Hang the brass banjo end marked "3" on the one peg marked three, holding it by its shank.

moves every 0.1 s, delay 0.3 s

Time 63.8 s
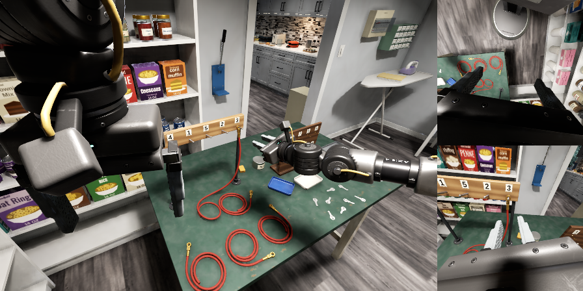C534 R537601410455526585580471552032e621567317 L473551288500600500401500483110e410477266

hold
hold
hold
hold
hold
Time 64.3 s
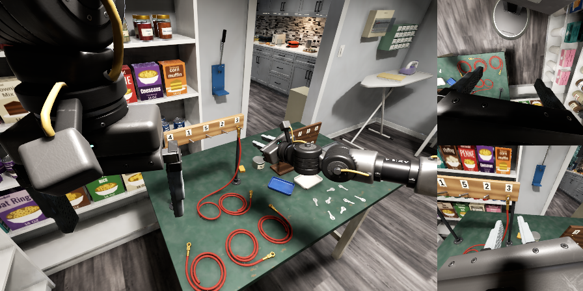C534 R537601410455526585580471552032e621567317 L473551288500600500401500483110e410477266

hold
hold
hold
hold
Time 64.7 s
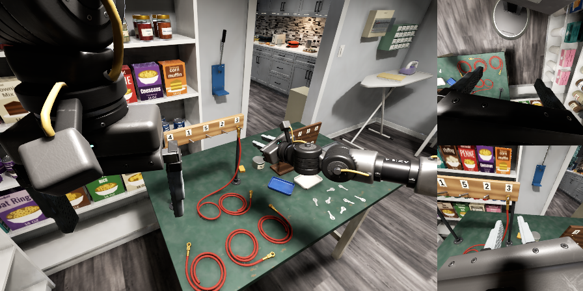C534 R537601410455526585580471552032e621567317 L473551288500600500401500483110e410477266

hold
hold
hold
hold
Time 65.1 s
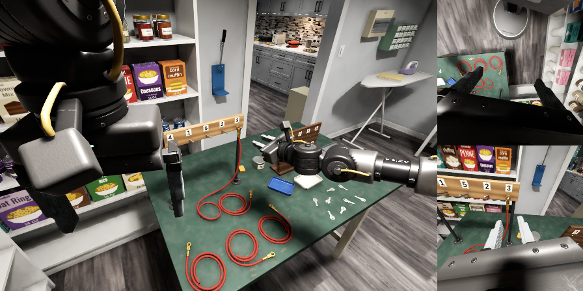C534 R537601410455526585580471552032e621567317 L473551288500600500401500483110e410477266

done
